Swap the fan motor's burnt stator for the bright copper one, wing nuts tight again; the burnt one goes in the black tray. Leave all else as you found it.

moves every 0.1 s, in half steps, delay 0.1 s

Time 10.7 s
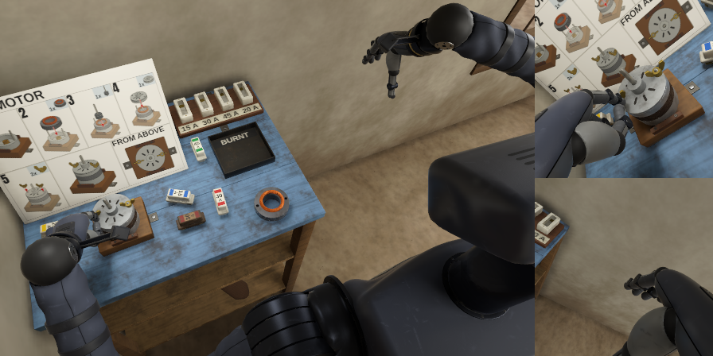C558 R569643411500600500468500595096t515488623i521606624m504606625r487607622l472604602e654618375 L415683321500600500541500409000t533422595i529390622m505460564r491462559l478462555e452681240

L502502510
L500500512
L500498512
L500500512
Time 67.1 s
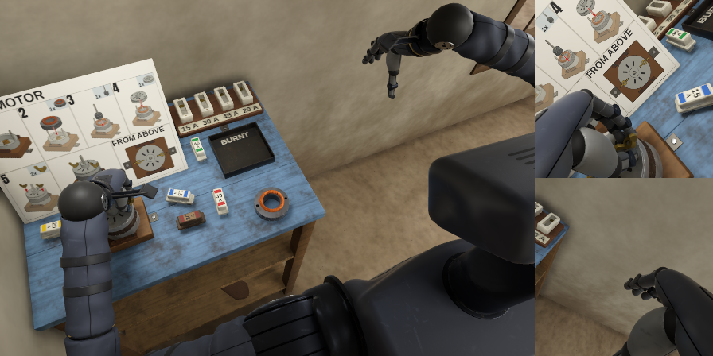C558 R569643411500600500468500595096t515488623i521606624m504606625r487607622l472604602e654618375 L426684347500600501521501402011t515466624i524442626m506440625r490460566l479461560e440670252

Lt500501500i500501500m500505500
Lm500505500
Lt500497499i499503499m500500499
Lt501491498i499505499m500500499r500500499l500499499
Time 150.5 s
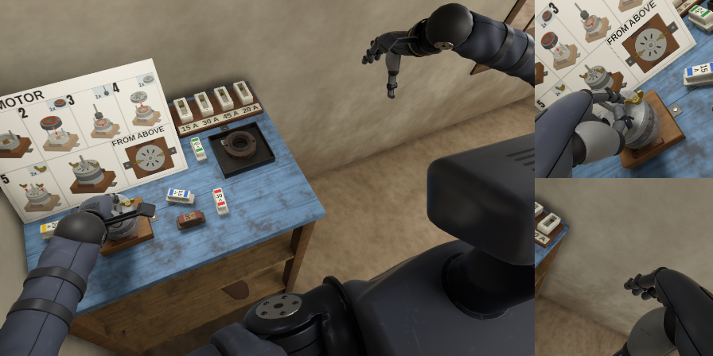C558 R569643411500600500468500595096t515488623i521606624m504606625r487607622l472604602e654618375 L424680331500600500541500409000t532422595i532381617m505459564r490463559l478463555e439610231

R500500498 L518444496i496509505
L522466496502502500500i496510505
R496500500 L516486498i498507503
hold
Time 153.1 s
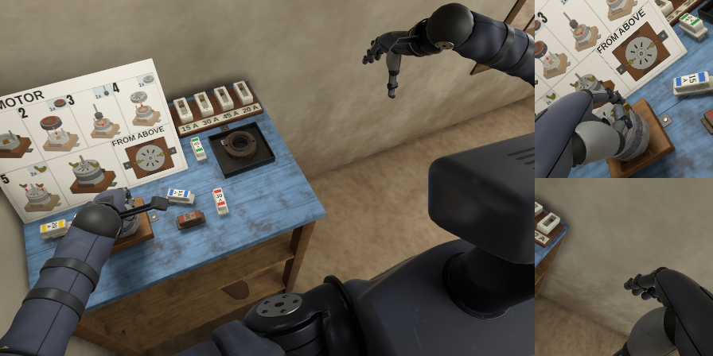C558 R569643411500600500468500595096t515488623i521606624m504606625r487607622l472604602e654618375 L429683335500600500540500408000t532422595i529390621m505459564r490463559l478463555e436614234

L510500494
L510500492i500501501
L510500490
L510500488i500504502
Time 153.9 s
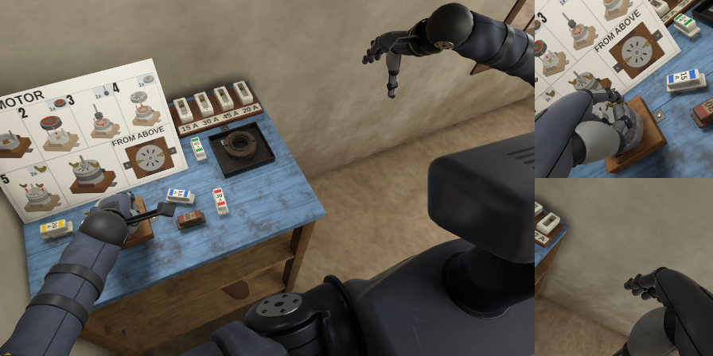C558 R569643411500600500468500595096t515488623i521606624m504606625r487607622l472604602e654618375 L432683331500600500540500409000t532422595i530386620m505459564r490463559l478463555e438610232

L496502486i499508503
L494502488i498507503
L490500488
L488500490i497503501
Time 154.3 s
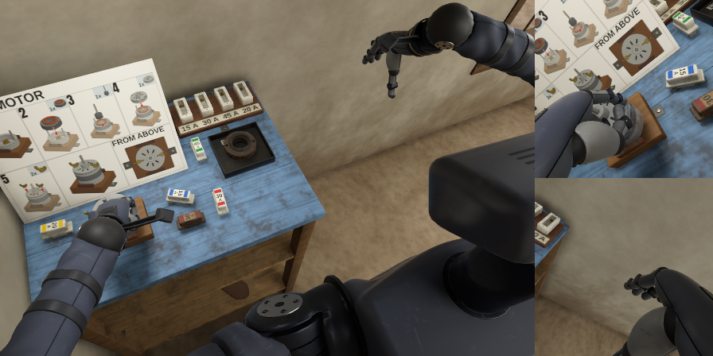C558 R569643411500600500468500595096t515488623i521606624m504606625r487607622l472604602e654618375 L432683329500600500540500408000t532422595i531392622m505459564r490463559l478463555e439608231

L488502494i497503501
L488502496
L486500498i497501500
L486500500
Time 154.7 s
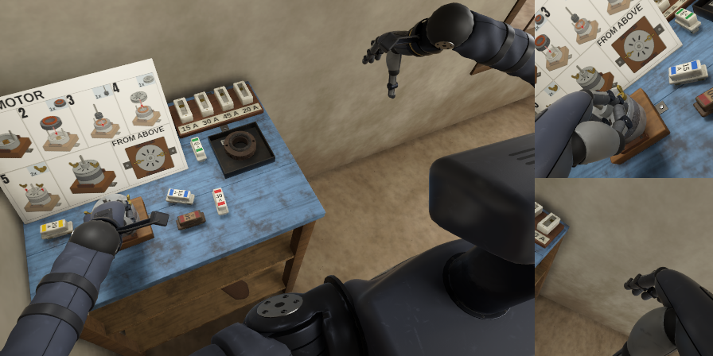C558 R569643411500600500468500595096t515488623i521606624m504606625r487607622l472604602e654618375 L430683328500600500540500408000t532422595i529396624m505459564r490463559l478463555e440607230

L486500502i497499499
R500500500 L488500506i498497499
L490500508i500495499
L492500510i501493498
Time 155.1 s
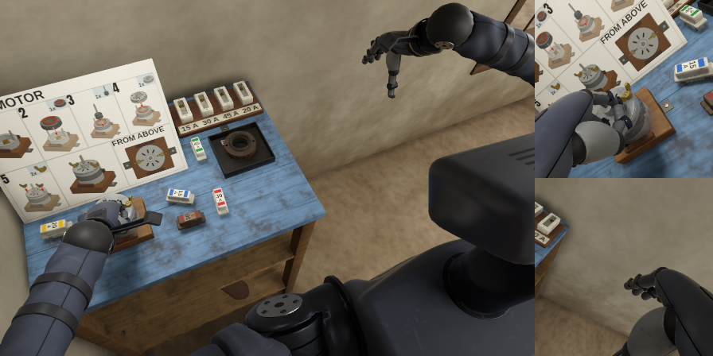C558 R569643411500600500468500595096t515488623i521606624m504606625r487607622l472604602e654618376 L427683328500600500540500408000t532422595i526398624m505459564r490463559l478463555e440607230

L494500512
L494498514i502493498
L496498514i502493497
L500498514500500500500i502492497
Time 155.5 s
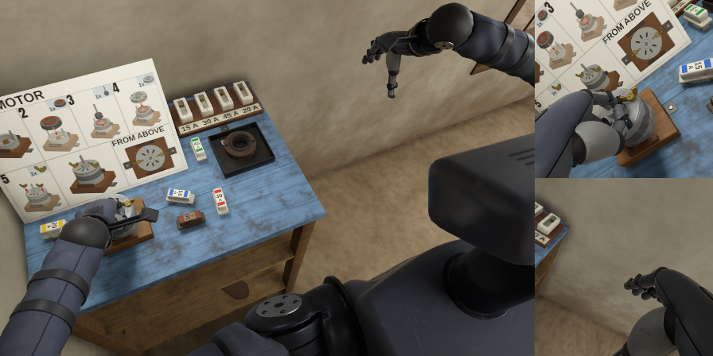C558 R569643411500600500468500595096t515488623i521606624m504606625r487607622l472604602e654618376 L425684330500600500540500409000t532422595i526396623m505459564r490463559l478463555e439609231

L504498514i502491497
L504498514i503492497
L506498514i503492497
L508500512
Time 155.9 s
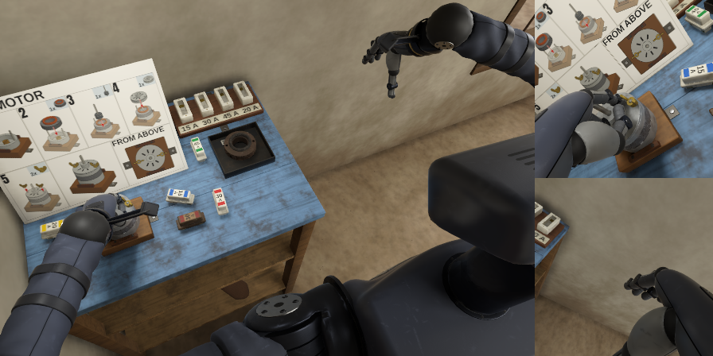C558 R569643411500600500468500595096t515488623i521606624m504606625r487607622l472604602e654618375 L425683332500600499541499409000t532422595i528390621m505459564r490463559l478463555e437611233

L510500510
L512500508i503496498
L514498506
L516498506i503499499
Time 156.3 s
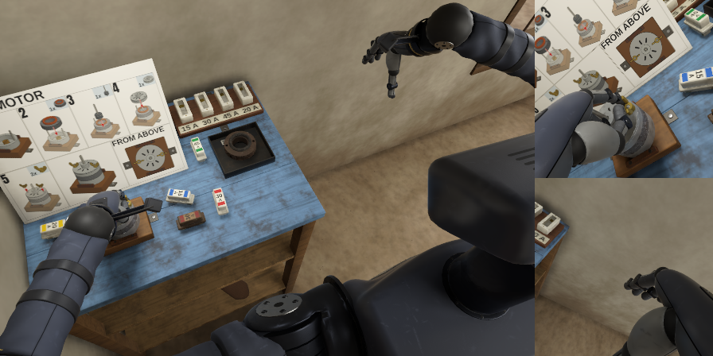C558 R569643411500600500468500595096t515488623i521606624m504606625r487607622l472604602e654618375 L427684334500600500541499409000t532422595i528387620m505459564r490463559l478463555e436613234

L516500504
L518500500
L516500496i502501500
L516500496
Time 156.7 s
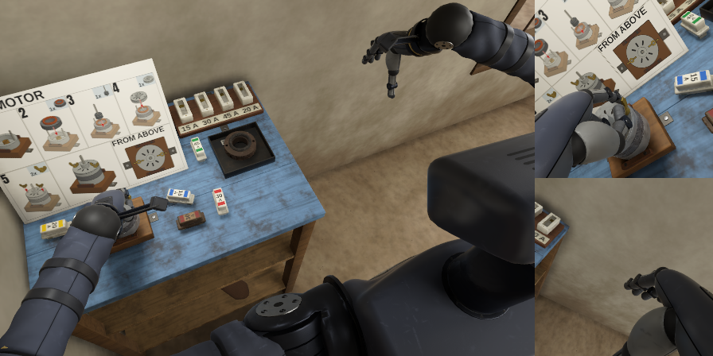C558 R569643411500600500468500595096t515488623i521606624m504606625r487607622l472604602e654618375 L429684334500600500541500409000t532422595i529385619m505459564r490463559l478463555e436613234

L516500494
L514500490i502505502
L510500488i502506503
L510500488i502507503
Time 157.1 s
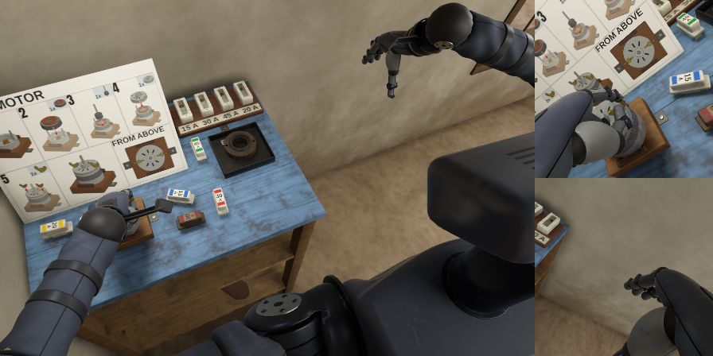C558 R569643411500600500468500595096t515488623i521606624m504606625r487607622l472604602e654618375 L431684333500600500541500409000t532422595i529384619m505459564r490463559l478463555e437612234

R500500498 L508500486i501505502
L504500484i500507503
L502502484i499507503
L498502486i498508503
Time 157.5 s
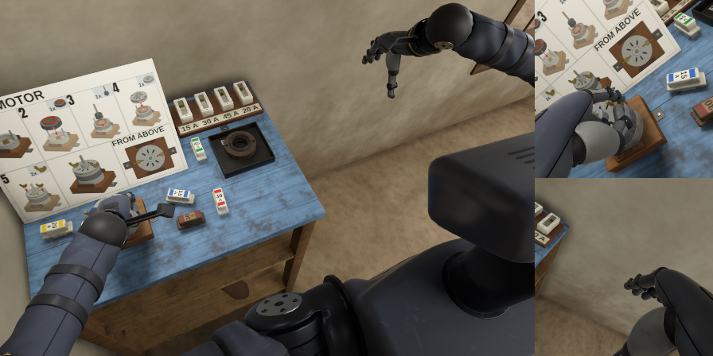C558 R569643411500600500468500595096t515488623i521606624m504606625r487607622l472604602e654618376 L432683331500600500541500409000t532422595i531386619m505459564r490463559l478463555e438609232

L496502486i497508503
L492502486i497508503
L490500488
L488500492i497504501
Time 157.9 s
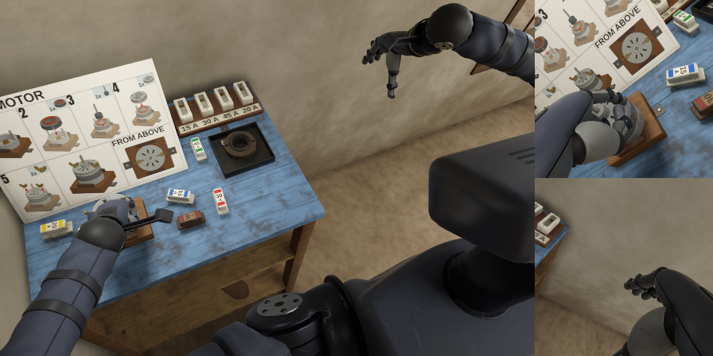C558 R569643411500600500468500595096t515488623i521606624m504606625r487607622l472604602e654618376 L432684329500600500540500408000t532422595i531392622m505459564r490463559l478463555e440607231

L488500494i497501501
L488502496i497500500
R502500500 L488500500i497499500
L486500502
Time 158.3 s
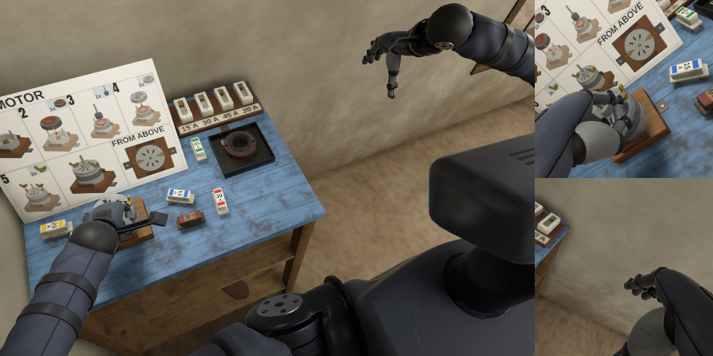C558 R569643411500600500468500595096t515488623i521606624m504606625r487607622l472604602e654618376 L429684327500600500540500408000t532422595i530396623m505459564r490463559l478463555e440606230

L488500504i497498499
L488500506
L490500508i499496499
L492500510i500494498
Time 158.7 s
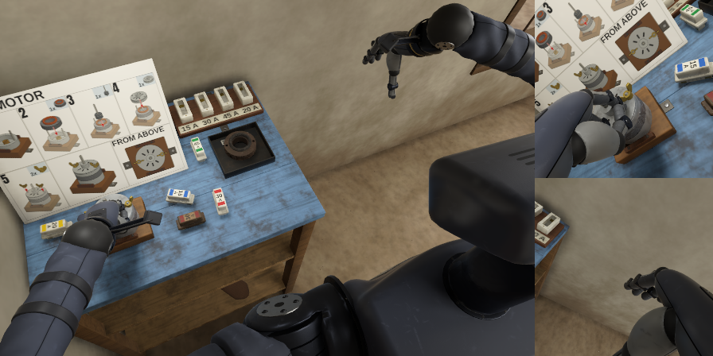C558 R569643410500600500468500595096t515488623i521606624m504606625r487607622l472604602e654618375 L427684328500600500540499408000t532422595i527398623m505459564r490463559l478463555e440607231

L494500512i501493498
L496500512
L498500512i502493498
L500498514i502492497
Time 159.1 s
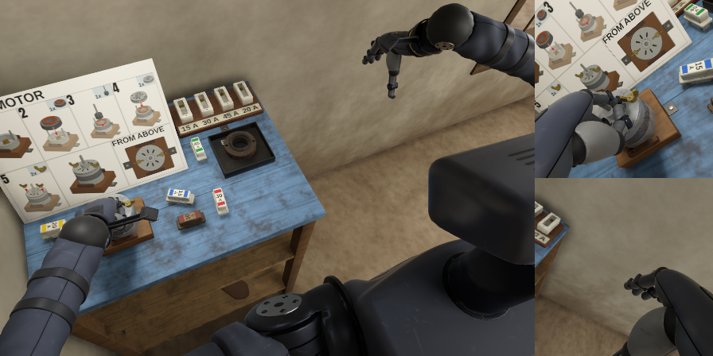C558 R569643410500600500468500595096t515488623i521606624m504606625r487607622l472604602e654618375 L425684330500600500540499409000t532422595i526395623m505459564r490463559l478463555e438609232

L502498514i502492497
L506498512i503492497
L508500512i503493497
L510500512
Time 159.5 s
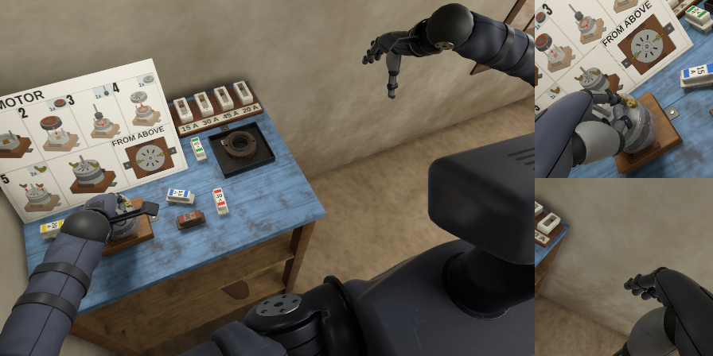C558 R569643410500600500468500595096t515488623i521606624m504606625r487607622l472604602e654618375 L425684332500600499541499409000t532422595i527390621m505459564r490463559l478463555e437611233

L510500508
L512498506i503498499
L512498506
Li503500499
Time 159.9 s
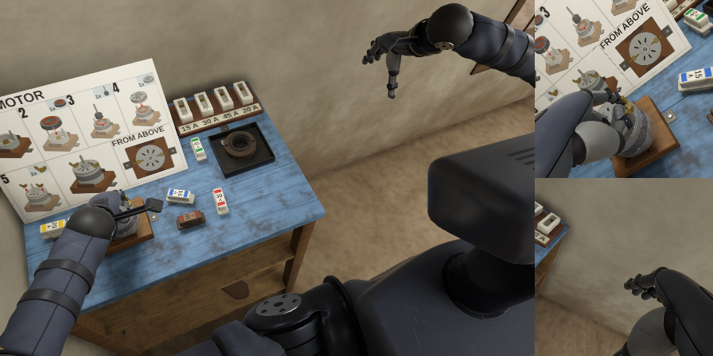C558 R569643411500600500468500595096t515488623i521606624m504606625r487607622l472604602e654618375 L427684334500600500541499409000t532422595i528387620m505459564r490463559l478463555e436613234

Li503500500
Li503501500
hold
Li502501500
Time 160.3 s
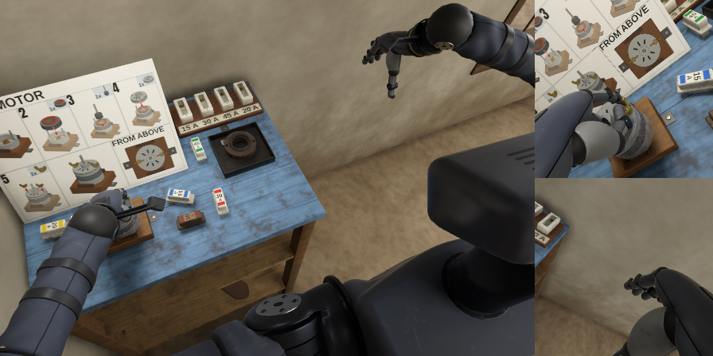C558 R569643411500600500468500595096t515488623i521606624m504606625r487607622l472604602e654618375 L427684334500600500541500409000t532422595i529388620m505459564r490463559l478463555e436613235

Li502501501
R500500500 L508500498
L512500498i502502501
L514500498i502501500
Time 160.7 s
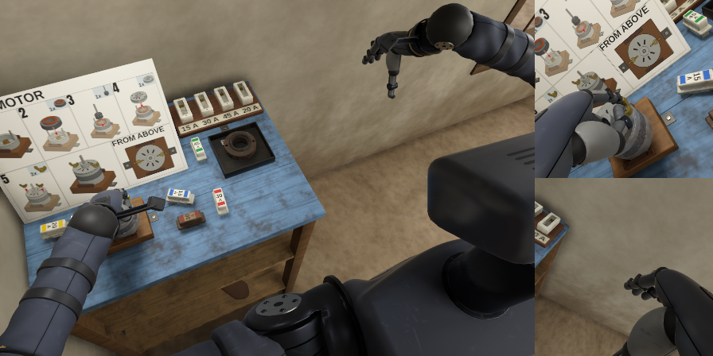C558 R569643411500600500468500595096t515488623i521606624m504606625r487607622l472604602e654618375 L428684334500600500541500409000t532422595i529388621m505459564r490463559l478463555e436613235

L516500498
L516500494i501503501
L516500494i501504501
L514500492i501505502
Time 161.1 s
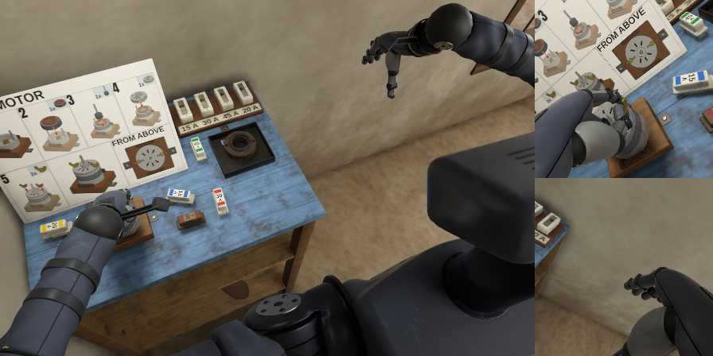C558 R569643411500600500468500595096t515488623i521606624m504606625r487607622l472604602e654618375 L430684334500600500541500409000t532422595i529387620m505459564r490463559l478463555e437612234

L512500490i502506502
L512500488
L512500486i502507502
L508502484i501508503
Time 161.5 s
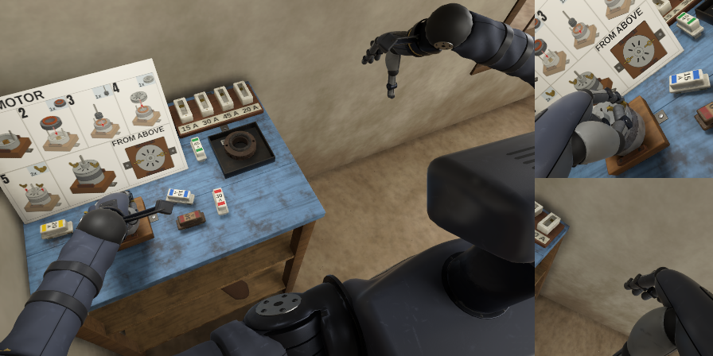C558 R569643411500600500468500595096t515488623i521606624m504606625r487607622l472604602e654618375 L431684333500600500541500409000t532422595i529387620m505459564r490463559l478463555e437611233

L504502484
L500502484
L496502486i498505502
R498498500 L492500486
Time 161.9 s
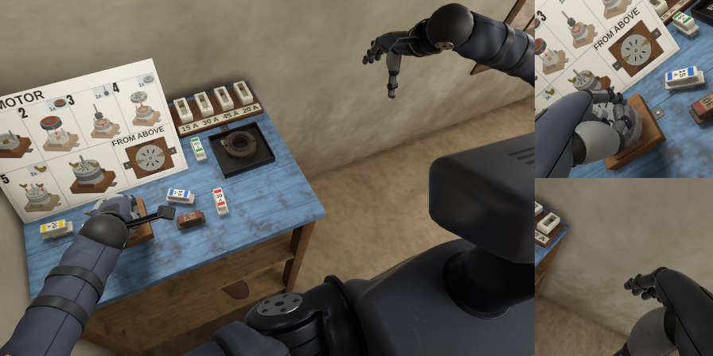C558 R569643411500600500468500595096t515488623i521606624m504606625r487607622l472604602e654618375 L433684330500600500540500408000t532422595i531391622m505459564r490463559l478463555e439608232

L492500488i497503501
L490500490
L488502492i497501500
L490502494i497500500
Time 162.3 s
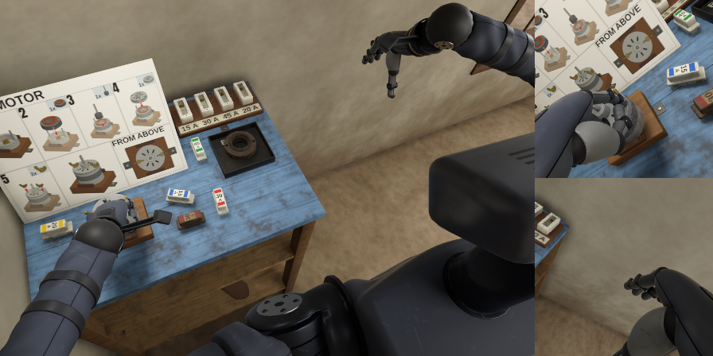C558 R569643411500600500468500595096t515488623i521606624m504606625r487607622l472604602e654618376 L431684328500600500540500408000t532422595i530393622m505459564r490463559l478463555e440606231

Li497500500
Li497500500
R502500500 Li497499500
Li497499500
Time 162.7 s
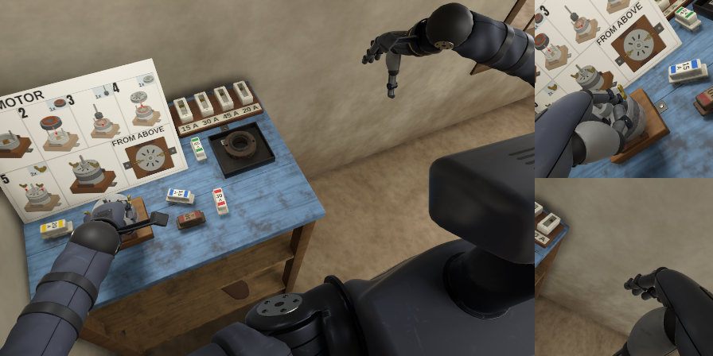C558 R569643411500600500468500595096t515488623i521606624m504606625r487607622l472604602e654618376 L430684328500600500540500408000t532422595i529393622m505459564r490463559l478463555e440606230

Li497498500
Li497498499
L494498500i497498499
L490498500i497497499
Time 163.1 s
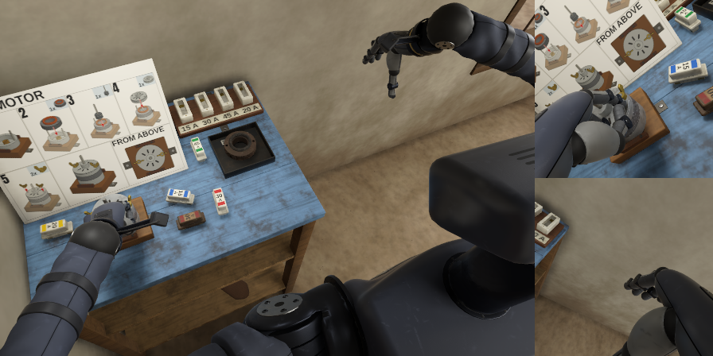C558 R569643411500600500468500595096t515488623i521606624m504606625r487607622l472604602e654618375 L430684327500600500540500408000t532422595i529392622m505459564r490463559l478463555e440606230

L486500500
L486500502
L488500504i498497499
L488498506
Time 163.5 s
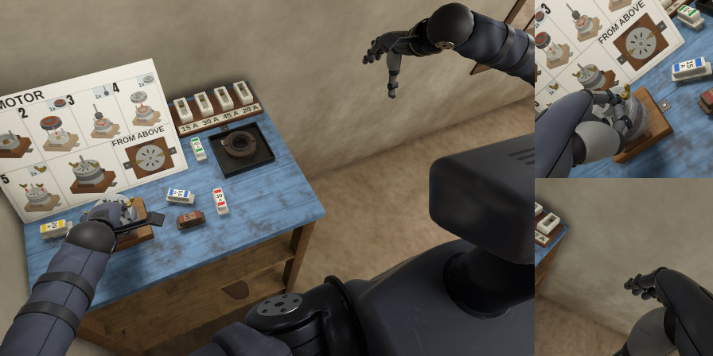C558 R569643411500600500468500595096t515488623i521606624m504606625r487607622l472604602e654618375 L428684328500600500540500408000t532422595i527391622m505459564r490463559l478463555e440606231

L488498508i500497499
L492500510
L494500512i501496498
L496500512
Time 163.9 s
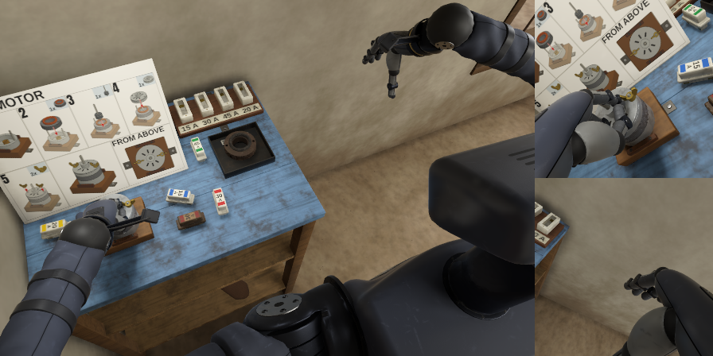C558 R569643411500600500468500595096t515488623i521606624m504606625r487607622l472604602e654618375 L426684329500600500540500408000t532422595i527392622m505459564r490463559l478463555e439607231

L498500514
L500502514i501494497
L502502514i501493497
L504500514i502493497
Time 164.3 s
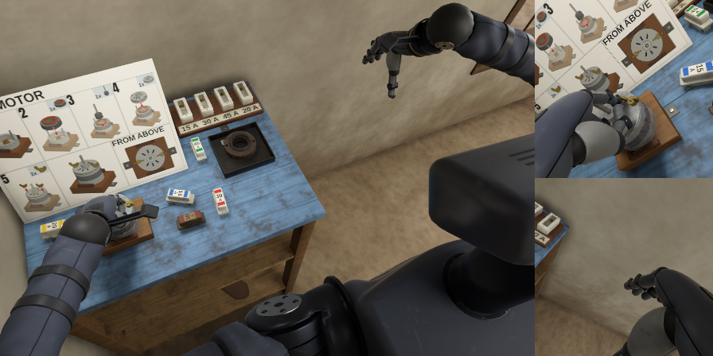C558 R569643411500600500468500595096t515488623i521606624m504606625r487607622l472604602e654618375 L425684331500600500540500409000t532422595i527393622m505459564r490463559l478463555e438610233

L508500514
L510500512
L514500508i503494498
L514500508i504494498
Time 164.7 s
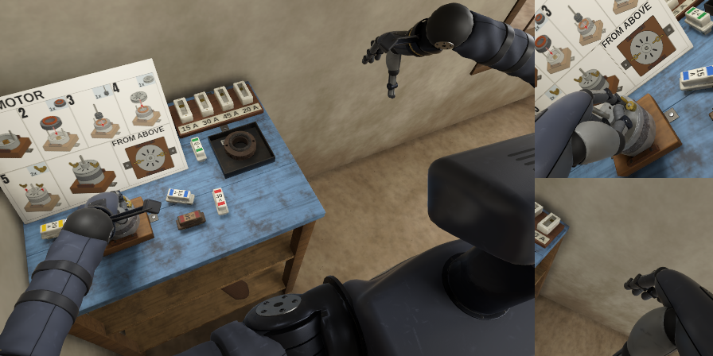C558 R569643411500600500468500595096t515488623i521606624m504606625r487607622l472604602e654618375 L426684333500600500541500409000t532422595i527391621m505459564r490463559l478463555e437612234

L512500508i504495498
Li505496498
L500500500500500500500
L500500500500502500500i506495498
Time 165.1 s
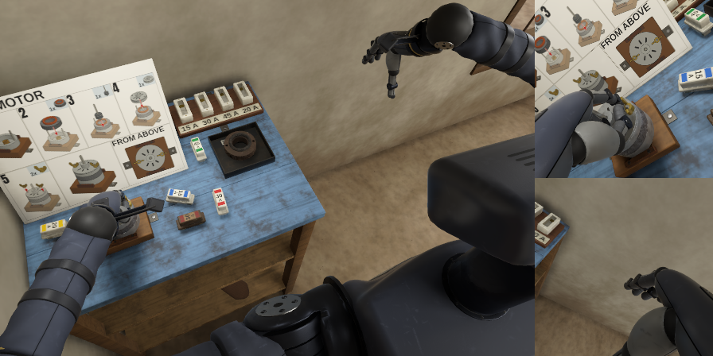C558 R569643410500600500468500595096t515488623i521606624m504606625r487607622l472604602e654618375 L427684334500600500542500409000t532422595i526390621m505459564r490463559l478463555e436612235

hold
Li504497499
Li504498499
hold
L506494502
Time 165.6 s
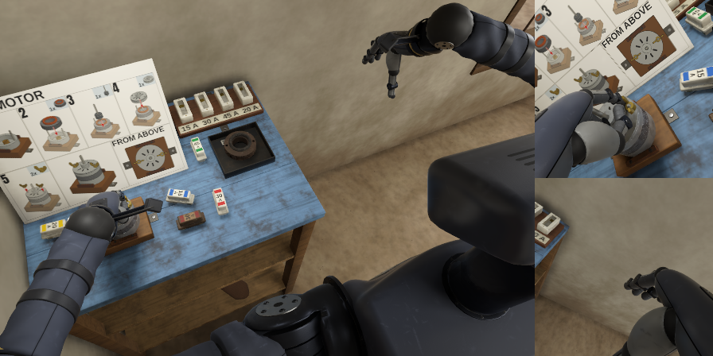C558 R569643411500600500468500595096t515488623i521606624m504606625r487607622l472604602e654618375 L426684333500600500542500409000t532422595i529388621m505459564r490463559l478463555e437612234

L502480500i504499499
L496460498
L492434494
L482426482i499501501
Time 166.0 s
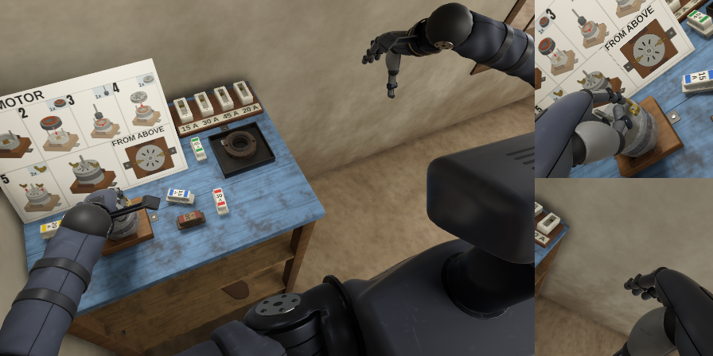C558 R569643411500600500468500595096t515488623i521606624m504606625r487607622l472604602e654618375 L426680333500600500541500409000t532422595i532388620m505459564r490463559l478463555e437610233

L458448460i497502501
L438482444i496502501
L436512444
L450534458
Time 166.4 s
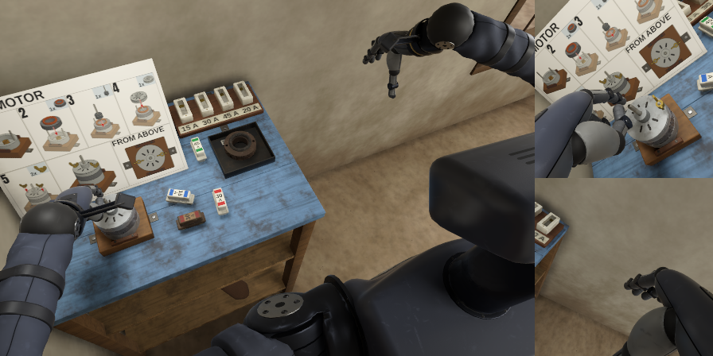C558 R569643411500600500468500595096t515488623i521606624m504606625r487607622l472604602e654618375 L418669326500600500541500409000t532422595i530390621m505459564r490463559l478463555e443603227

L474552478
L494558494
L500548500500500500500
L500530498
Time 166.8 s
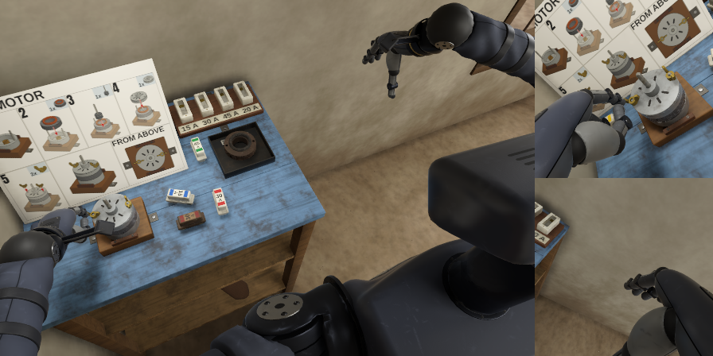C558 R569643411500600500468500595096t515488623i521606624m504606625r487607622l472604602e654618375 L411679320500600500541500409000t532422595i529390621m505459564r490463559l478463555e443604226

L500512498
hold
hold
L502500500
